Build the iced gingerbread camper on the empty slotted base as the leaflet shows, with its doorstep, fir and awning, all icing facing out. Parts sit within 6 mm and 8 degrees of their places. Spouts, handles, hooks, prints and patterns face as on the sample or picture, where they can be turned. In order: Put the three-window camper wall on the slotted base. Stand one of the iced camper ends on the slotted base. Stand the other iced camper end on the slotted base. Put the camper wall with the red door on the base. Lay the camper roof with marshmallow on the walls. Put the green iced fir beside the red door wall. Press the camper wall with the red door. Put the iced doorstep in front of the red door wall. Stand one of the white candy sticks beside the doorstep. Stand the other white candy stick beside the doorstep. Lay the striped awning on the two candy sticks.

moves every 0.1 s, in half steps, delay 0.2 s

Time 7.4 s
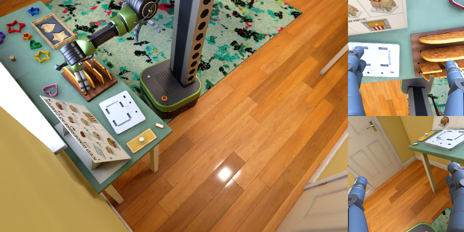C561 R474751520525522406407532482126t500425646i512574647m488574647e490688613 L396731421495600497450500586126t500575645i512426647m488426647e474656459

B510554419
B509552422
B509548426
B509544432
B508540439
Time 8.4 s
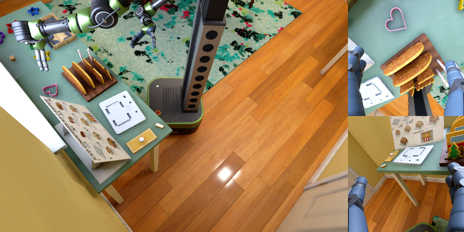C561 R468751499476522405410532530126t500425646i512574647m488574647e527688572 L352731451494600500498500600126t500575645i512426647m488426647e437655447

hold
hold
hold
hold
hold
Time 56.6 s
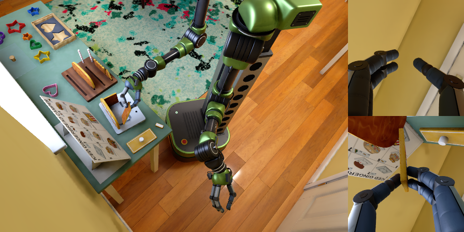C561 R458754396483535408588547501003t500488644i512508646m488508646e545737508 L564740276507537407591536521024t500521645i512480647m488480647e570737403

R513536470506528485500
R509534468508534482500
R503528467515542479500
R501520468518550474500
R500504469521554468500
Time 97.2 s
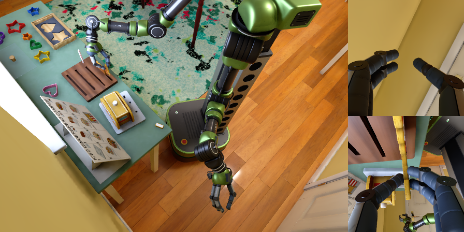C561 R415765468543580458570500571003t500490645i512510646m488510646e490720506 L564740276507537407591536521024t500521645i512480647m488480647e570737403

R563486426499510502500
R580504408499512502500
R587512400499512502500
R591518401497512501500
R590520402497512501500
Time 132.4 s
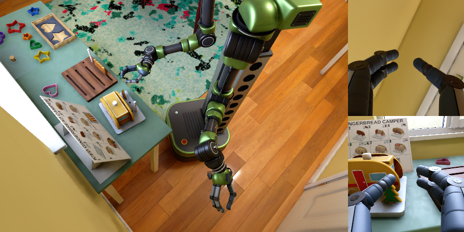C561 R445765451418498443443498582034t500474645i512525647m488525647e560736509 L564740276507537407591536521024t500521645i512480647m488480647e570737403

R404494599498552499500
R404496599498552499500
R402500598499550497500
R402508598499550497500
R404514594499546497500
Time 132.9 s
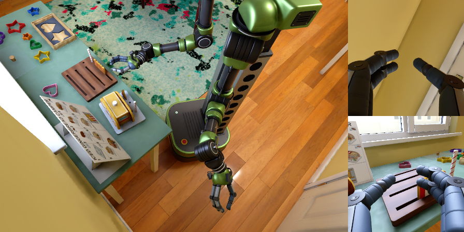C561 R425764471403497475475500597034t500474645i512525647m488525647e556736507 L564740276507537407591536521024t500521645i512480647m488480647e570737403

R408518585500542496500
R413516569500532496500
R422512549500522496500
R439506532499514497500
hold
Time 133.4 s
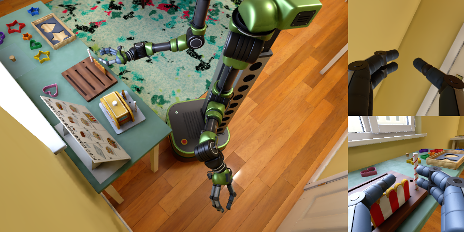C561 R406767490400499505505500600034t500474645i512525647m488525647e543737507 L564740276507537407591536521024t500521645i512480647m488480647e570737403

R484498507
hold
hold
hold
hold
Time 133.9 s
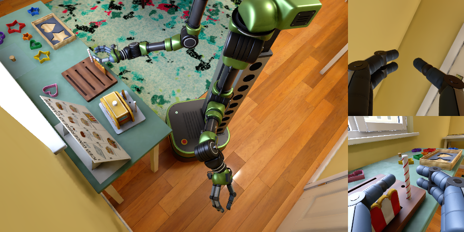C561 R398767494401500511511500599034t500474645i512525647m488525647e536737506 L564740276507537407591536521024t500521645i512480647m488480647e570737403

R502500501
R495500501t500504500i500495500m500494500
R482498503
R469498505t500504500i500495500
R459498506t500504500i500495500m500494500
R462500505t500504500i500495500m500494500
R467498504t500504500i500495500m500494500
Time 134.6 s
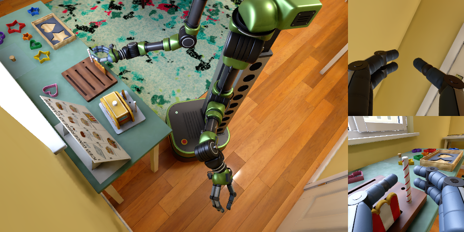C561 R395768494401500511511500599025t500478645i512520647m488519647e533737506 L564740276507537407591536521024t500521645i512480647m488480647e570737403

R479498504t500504500i500495500m500494500
R489498503t500504500i500495500m500494500
Rt500504500i500495500m500494500
Rt500504501i500495500m500494500
Rt500499500i500494500m500499499
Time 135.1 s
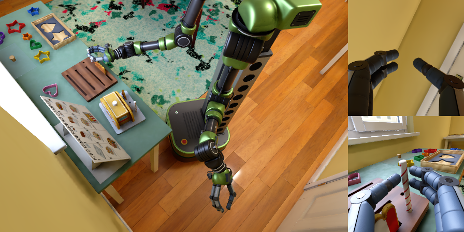C561 R389768495401500511511500599011t500484645i512513647m488511647e527736506 L564740276507537407591536521024t500521645i512480647m488480647e570737403

Rt500499500i500494500m500499499
Ri500494500
Rt500506498i500499499m500495499
R502496501t500510497i500498498m500493498
R502492501
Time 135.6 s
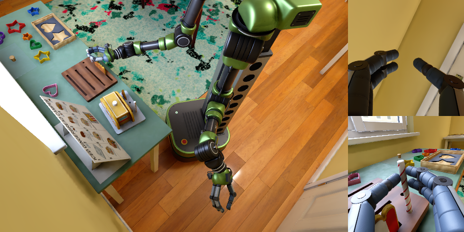C561 R389768495401500511511500599009t500483646i512507648m488510647e527736507 L564740276507537407591536521024t500521645i512480647m488480647e570737403

R502484501i500496498
R502476501t500507498m500493497
R502470501t500506498
R502468501
R502470501
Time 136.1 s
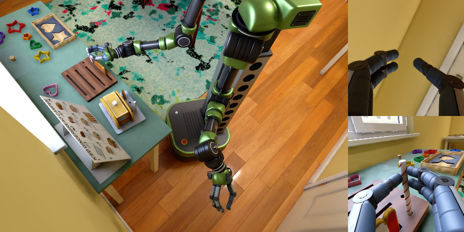C561 R389765495401500511511500599006t500486645i512509647m488509647e528736507 L564740276507537407591536521024t500521645i512480647m488480647e570737403

hold
hold
hold
hold
R501472494501496503500
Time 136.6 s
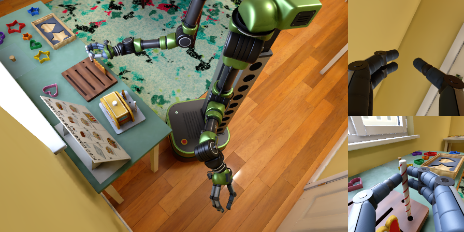C561 R389761495401500511511500599006t500486645i512509647m488509647e529736507 L564740276507537407591536521024t500521645i512480647m488480647e570737403

R504444486501492503500
R512416468501482505500
R526408448500474507500
R548420426501466505500
R568442413500464504500
R585462404499466502500
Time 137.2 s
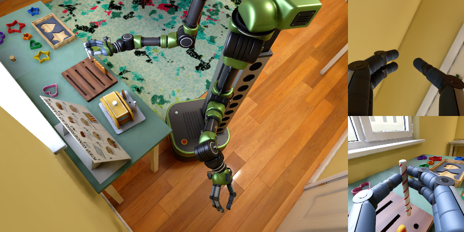C561 R390751490400498503503500600006t500486645i512509647m488509647e532736507 L564740276507536407591536521024t500521645i512480647m488480647e570737403

R595476403497468501500
R601482404498468499500
R603486405498468499500
R601488404498466499500
R599486403497466501500
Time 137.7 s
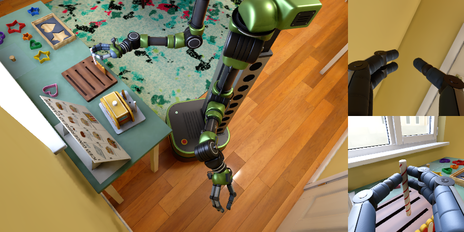C561 R406742471402497481481501598006t500486645i512509647m488509647e543737506 L564740276507537407591536521024t500521645i512480647m488480647e570737403

R599484403497466501500
R601484404497466501500
R602484407496466502500
R603490408496464502500i500494497m500492496
R602506410498464503500
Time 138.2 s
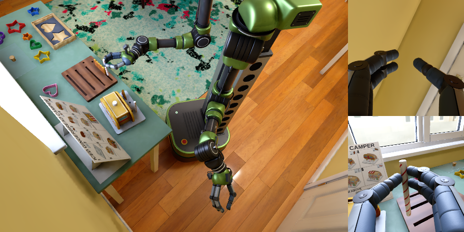C561 R426740451409497459459502591006t500486645i512509647m488509647e554737509 L564740276507537407591536521024t500521645i512480647m488480647e570737403

R596528413499464502500
R585560423502466501500
R571584435503470499500
R555596451504476500500
R542598464504482500500
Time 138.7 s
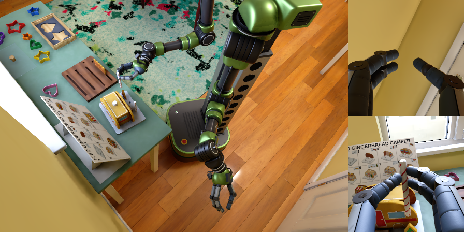C561 R445743433421496439439502579006t500485646i512509646m488508646e559736512 L564740276507537407591536521024t500521645i512480647m488480647e570737403

R527586479504488500500
R518570490503492499500
R509544496
hold
hold
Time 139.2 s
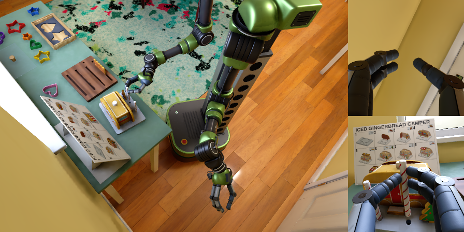C561 R454761425429497430430500571006t500485646i512509646m488508646e555736512 L564740276507537407591536521024t500521645i512480647m488480647e570737403

hold
hold
R501500503
R499504502
R496506502
R497506501
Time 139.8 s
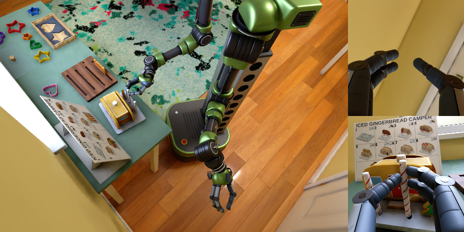C561 R454764425429498429429500571006t500485646i512509646m488508646e555736512 L564740276507537407591536521024t500521645i512480647m488480647e570737403

R499506502
R502506501
R502504501
hold
R501502503
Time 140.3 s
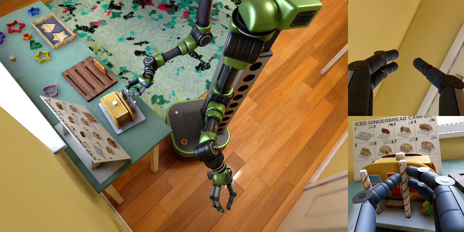C561 R454765425429498429429500571006t500485646i512509646m488508646e554736511 L564740276507537407591536521024t500521645i512480647m488480647e570737403

hold
hold
R502500501
hold
R502502501
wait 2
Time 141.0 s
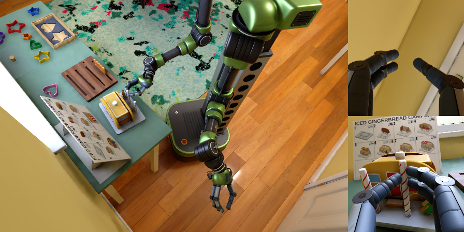C561 R454766425429498429429500571006t500485646i512509646m488508646e554736511 L564740276507537407591536521024t500521645i512480647m488480647e570737403

hold
R502500501
R502502501
R502504501
R502506501
R502508501
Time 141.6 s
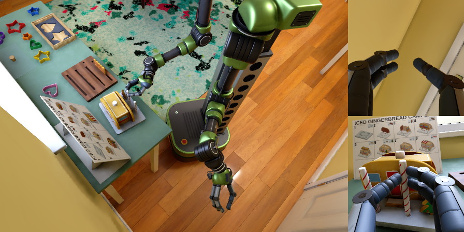C561 R454766425429498429429500571006t500485646i512509646m488508646e553736511 L564740276507537407591536521024t500521645i512480647m488480647e570737403

R502510501
R502510501
R501508503
R501506503
hold
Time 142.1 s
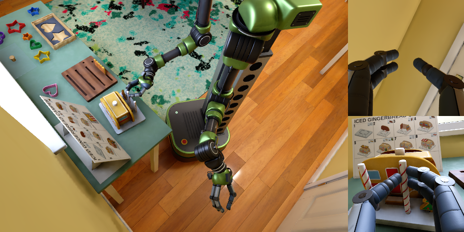C561 R454768425429498429429500571006t500485646i512509646m488508646e553737511 L564740276507537407591536521024t500521645i512480647m488480647e570737403

hold
Rt500506498i500496498
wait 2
Rt500503499i500498499m500497499
Rt500501500i500499500m500499500
Rt500498500i500501500m500502500
Rt500497500i500503500m500503500
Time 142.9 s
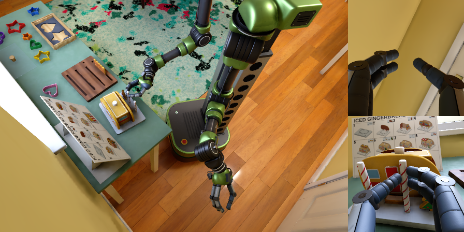C561 R454769425429498429429500571007t500485646i512509646m488508646e552737511 L564740276507537407591536521024t500521645i512480647m488480647e570737403

R500500500t500496500i500504500m500504500
Rt500493500i500510500m500510500
Rt500492500i500512500m500512500
R502498501t500495500
hold
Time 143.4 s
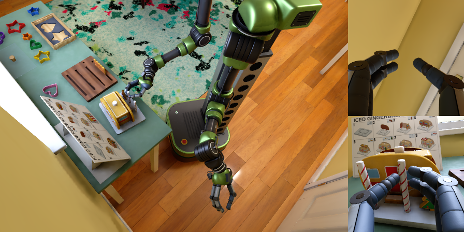C561 R453769425429498429429500571016t500480646i512513646m488513647e552737511 L564740276507537407591536521024t500521645i512480647m488480647e570737403

Rm500503500
hold
hold
R508498507
R516500516
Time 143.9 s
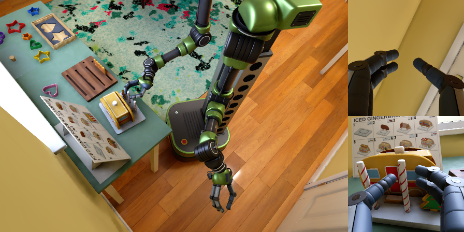C561 R453769425429498429429500571031t500475646i512523646m488523647e552737511 L564740276507537407591536521024t500521645i512480647m488480647e570737403

R530500532
R543498549
R533488562502508492500
R501468568503518479500
R465454567506530466500
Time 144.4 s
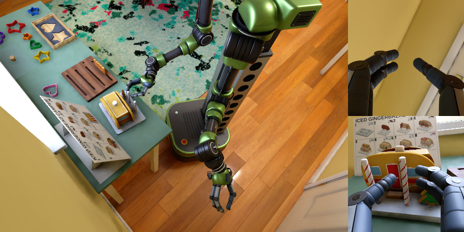C561 R457769429429498429429500571031t500475646i512523646m488523647e557736512 L564740276507537407591536521024t500521645i512480647m488480647e570737403

R440450562507536460500
R432458555508540458500
R430468551508542458500
R434478549507542457500
R436486548506542459500
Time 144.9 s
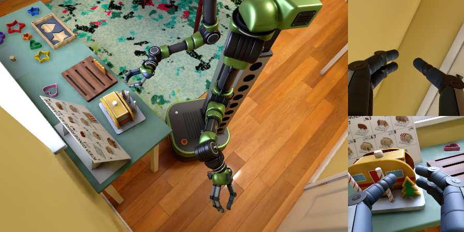C561 R451762441419516443444510582031t500475646i512523646m488523647e566734514 L564740276507537407591536521024t500521645i512480647m488480647e570737403

R440490546506540462500
R440492546505540464500
R440492543504540465500
R441494544502540466500
R441494544501540468500
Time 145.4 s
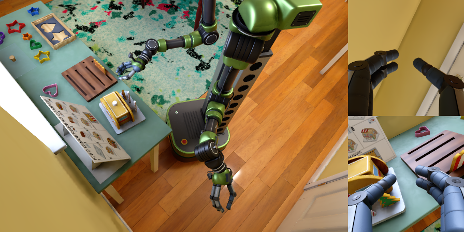C561 R438760451415542468472517595031t500475646i512523646m488523647e563735513 L564740276507537407591536521024t500521645i512480647m488480647e570737403

R443494545501542468500
R445494546501542468500
R445494546501544468500
R445498546501548468500
R444498543502550466500
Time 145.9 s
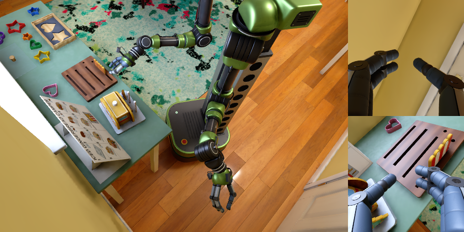C561 R426760460421561491503519598031t500475646i512523646m488523647e553737510 L564740276507537407591536521024t500521645i512480647m488480647e570737403

R442500542503554464500
R440498543504560463500
R440500543504562463500
R442502542504562465500
R451512539503554472500
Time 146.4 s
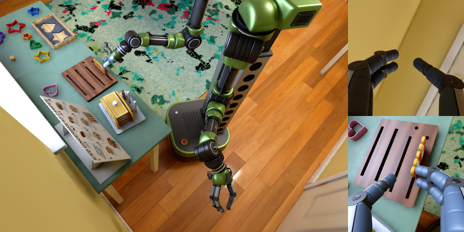C561 R415760469439578516539512591031t500475646i512523646m488523647e536737504 L564740276507537407591536521024t500521645i512480647m488480647e570737403

R463528531503540479500
R477532523503524488500
R489526514501512494500
R496512507
hold
